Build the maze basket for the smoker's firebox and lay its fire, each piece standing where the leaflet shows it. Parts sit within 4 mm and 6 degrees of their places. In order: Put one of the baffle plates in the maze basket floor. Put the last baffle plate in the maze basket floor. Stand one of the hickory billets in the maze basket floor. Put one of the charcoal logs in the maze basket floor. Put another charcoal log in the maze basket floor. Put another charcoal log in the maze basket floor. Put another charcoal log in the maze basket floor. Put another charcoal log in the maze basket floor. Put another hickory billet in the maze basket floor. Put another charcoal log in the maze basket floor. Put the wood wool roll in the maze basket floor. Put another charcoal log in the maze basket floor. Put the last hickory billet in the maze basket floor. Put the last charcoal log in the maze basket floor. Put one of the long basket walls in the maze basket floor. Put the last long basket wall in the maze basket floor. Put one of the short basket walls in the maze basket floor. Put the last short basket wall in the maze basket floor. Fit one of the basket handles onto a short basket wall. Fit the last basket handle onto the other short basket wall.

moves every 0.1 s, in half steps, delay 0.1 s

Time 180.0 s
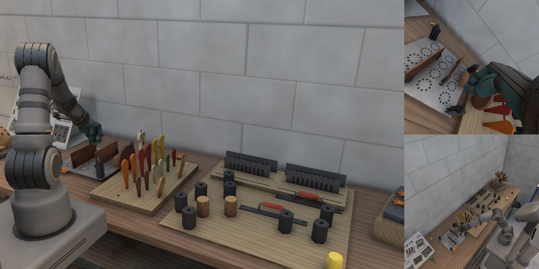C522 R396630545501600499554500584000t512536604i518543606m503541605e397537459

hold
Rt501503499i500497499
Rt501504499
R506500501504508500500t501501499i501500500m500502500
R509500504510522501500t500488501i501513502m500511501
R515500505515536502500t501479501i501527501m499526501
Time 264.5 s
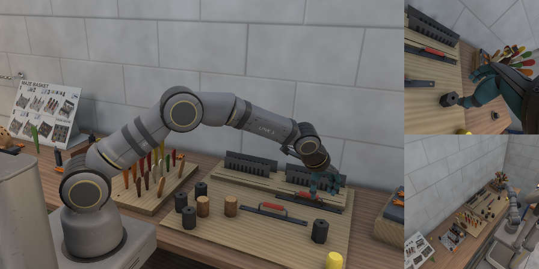C522 R585630448499600500592501540050t513508605i518571605m503570605e490559423

R502562496
hold
hold
hold
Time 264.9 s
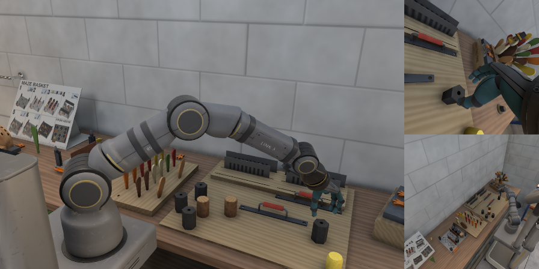C522 R586640447500600499594500534050t513508605i518571605m503570605e491562424

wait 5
R498500501
hold
hold
hold
R498512501
R498526501503502501500
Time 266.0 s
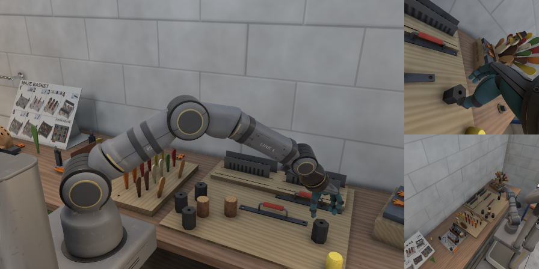C522 R586640447500600499594500534050t513508605i518571605m503570605e491561424

R498540501
R498544501t500503500i500497500m500497500
R498542501t500505500i500495500m500495500
R498532501t500505500
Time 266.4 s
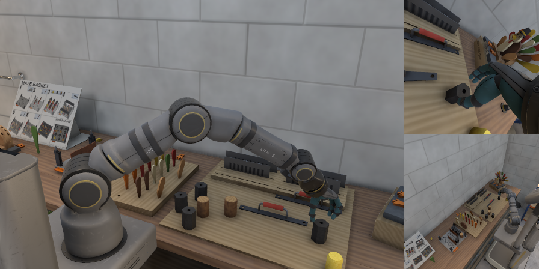C522 R585645447500600500594500533047t513509605i518569605m503569605e493564424

R500522500t500505500i500495500m500495500
R500510500t500504500i500495500m500495500
Rt500504500i500495500m500495500
Rt500499500i500495500m500495500
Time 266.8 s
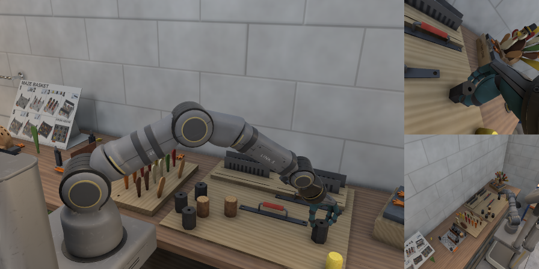C522 R585649447500600500594500533037t513514605i518563605m503563605e493565424

Rt500501500i500499500m500499500
Rt500506499i499497499m500499499
R500496500t501513498i499495499m500498499
R500478500t501514498i499493499m500497499
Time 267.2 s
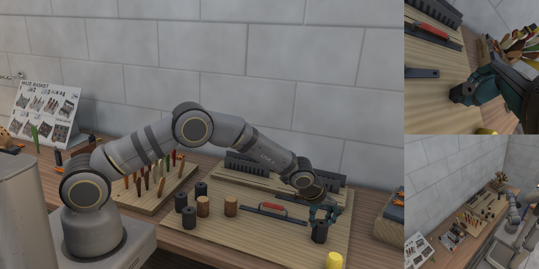C522 R585649447500600500594500533035t513514605i518562605m503562605e493565424

R500452500m500496499
R498416501t500513498i500491498m500495499
R498388501500498500500
R498364501
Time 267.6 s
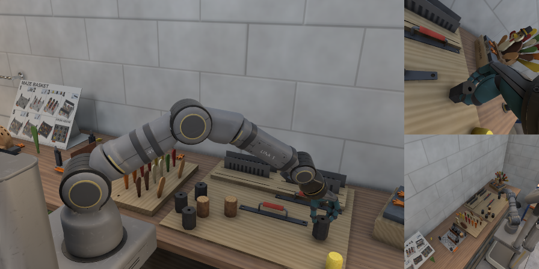C522 R585642447500600501594500533034t513516605i517562605m503562605e491561424

R500350500500496500500
R498342501500494500500
R497340502
R477348512500494500500
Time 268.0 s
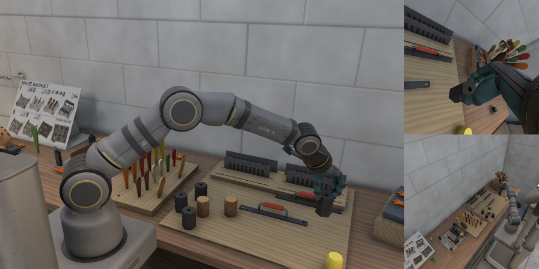C522 R585620447500600501594500535034t513515605i518561605m503562605e486554423

R454362529
R421396551498494501500
R394430568497494499500
R375464580498494501500
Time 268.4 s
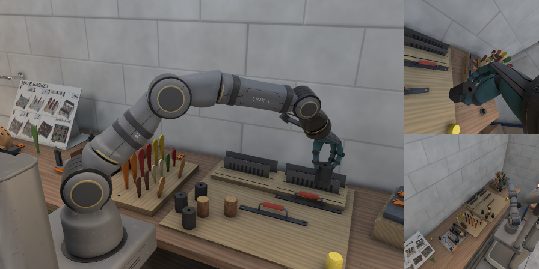C522 R579600451500600500593500537034t513515605i518561605m503562605e477545424

R367482582500494500500
R364494584
R364498584500494500500
R363500587498494501500
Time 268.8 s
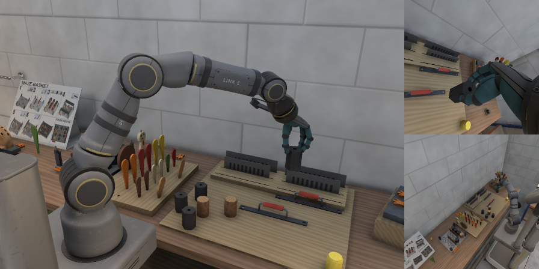C522 R559597464501600500592499540034t513515605i518561605m503562605e461536425

R363500587498494501500
R363500587499494503500
R365500586
R365498586501494502500
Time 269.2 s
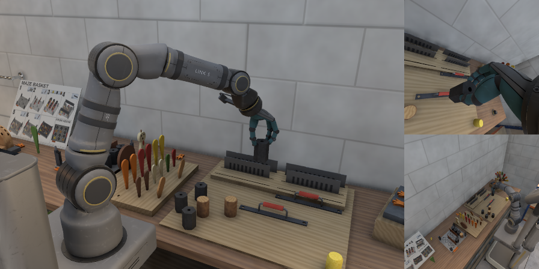C522 R538597477501600500590499543034t513515605i518561605m503562605e450531422

R365498586500494500500
R365498586500494500500
R364500584498494501500
R365500586
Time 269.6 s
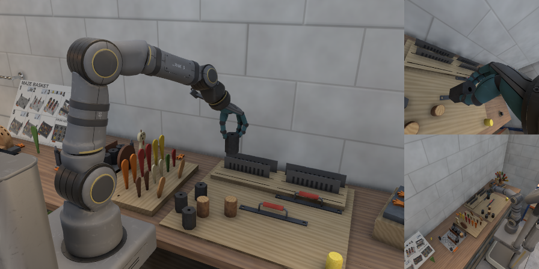C522 R518597490501600500589499545034t513515605i518561605m503562605e443530420

R365500586498494501500
R365500586
R365500586500494500500
R365500586500494500500
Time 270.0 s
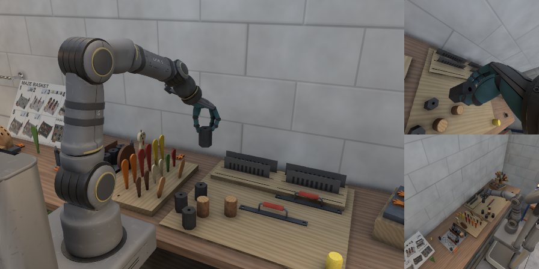C522 R497597503501600499588500548034t513515605i518561605m503562605e441530421

R365500586501494502500
R365498586501494502500
R364498584501494502500
R364498584500494500500
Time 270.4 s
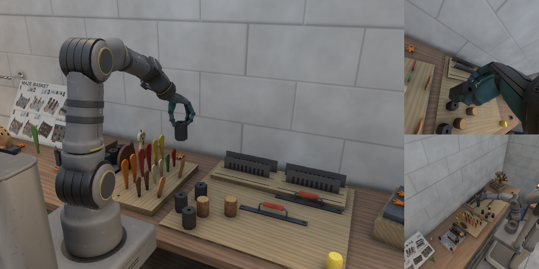C522 R477597516501600499586500550034t513515605i518561605m503562605e440531427

R366500583500494500500
R372500582500494500500
R380500576
R397500566500496500500
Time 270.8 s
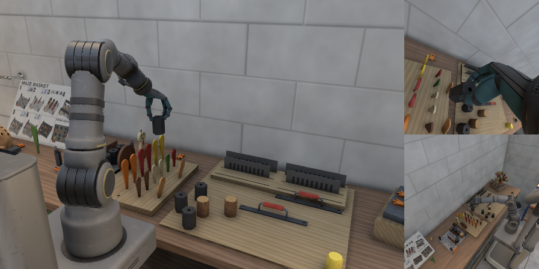C522 R457597529501600499585500553034t513515605i518561605m503562605e437535437

R416500551500496500500
R446500534
hold
R490498506501498502500
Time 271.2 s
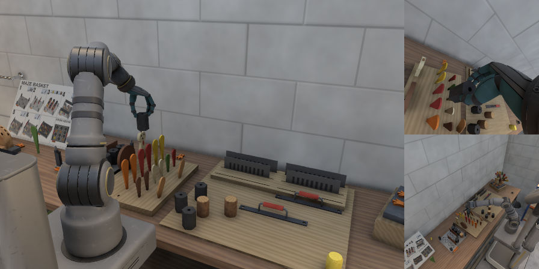C522 R444597537501600499584500554034t513515605i518561605m503562605e435538444

hold
hold
hold
hold
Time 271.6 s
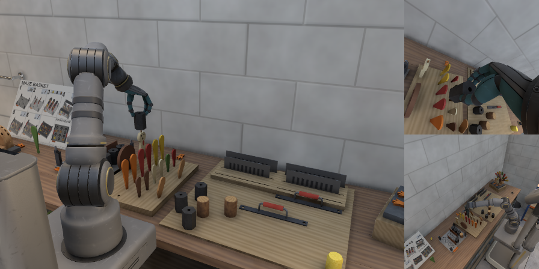C522 R443597537501600499584500555034t513515605i518561605m503562605e435538444

hold
R504500500
R506500498
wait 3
R502498499
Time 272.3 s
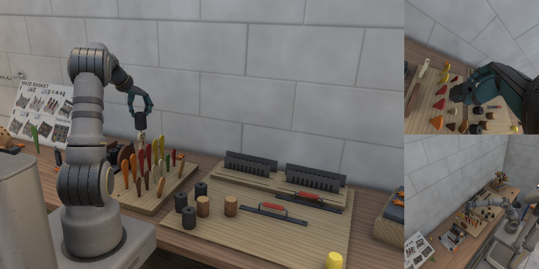C522 R444597537501600499584500555034t513515605i518561605m503562605e435538444

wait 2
B500503500
B500512500
B500525499
B500538499
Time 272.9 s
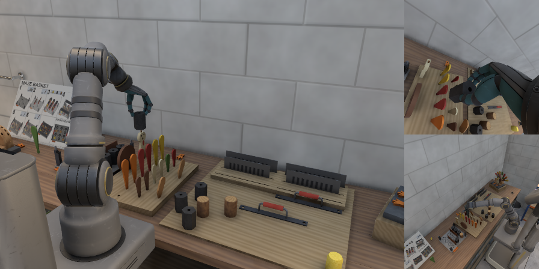C522 R441597538500600499584500555034t513515605i518561605m503562605e431538445

B500549498
B501558498
B501565498
B500569498
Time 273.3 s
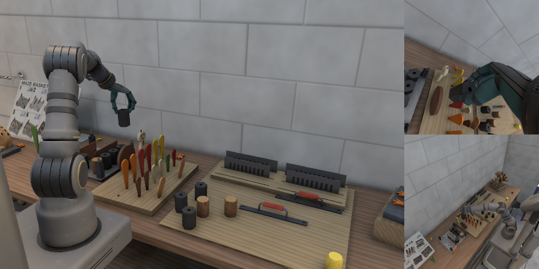C522 R421597548501600499584500554034t513515605i518561605m503562605e411538455

B500569498
B500566498
B501561499
B501553499
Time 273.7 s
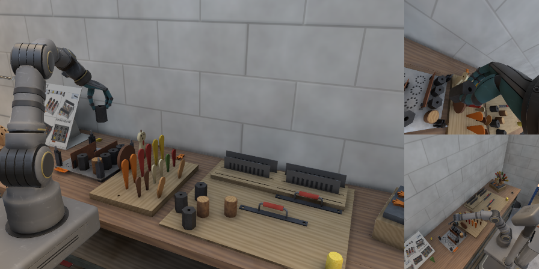C522 R397597559501600499584500554034t513515605i518561605m503562605e387538466

B500543499
B500530499
B500516499
hold
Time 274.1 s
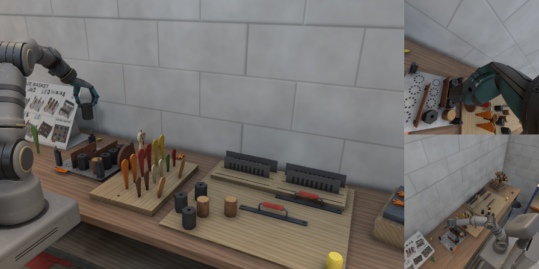C522 R385597565501600499584500554034t513515605i518561605m503562605e376538471

hold
hold
hold
hold
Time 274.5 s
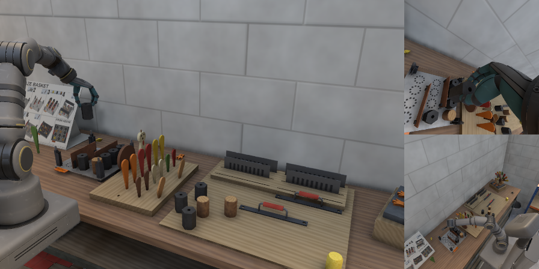C522 R386597565501600499584500554034t513515605i518561605m503562605e375538472

hold
R502502499
R498524497
R495552496
R495588496498498501500
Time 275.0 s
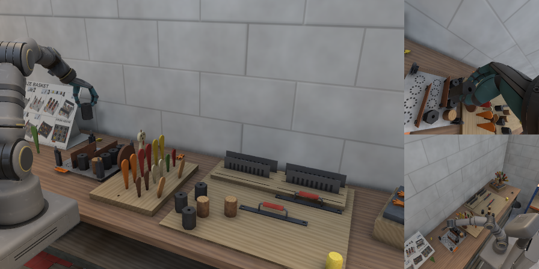C522 R385598565501600499584500554034t513515605i518561605m503562605e375538472

R496612498
R499626498
R502624499499498503500
R503612498
